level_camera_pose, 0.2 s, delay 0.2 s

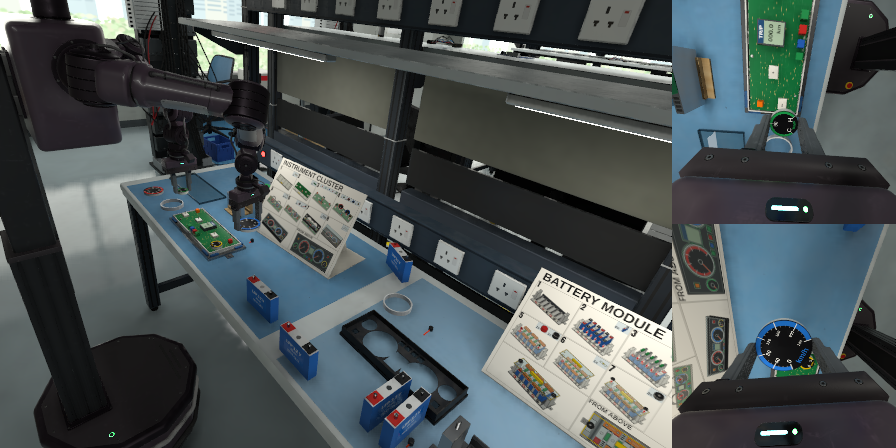R -233 621 1101, 0 100 0, -60 0 -80, 79. L -521 623 1320, 0 100 -1, -75 0 -66, 39. Base. Camera 764, 4 48 88, 100 -9 0
R442655525500600500440500420079 L370656580500600499425500434039 B500500500

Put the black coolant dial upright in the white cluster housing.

R442655525500600500440500420069 L370656580500600500425500434029 B500513500
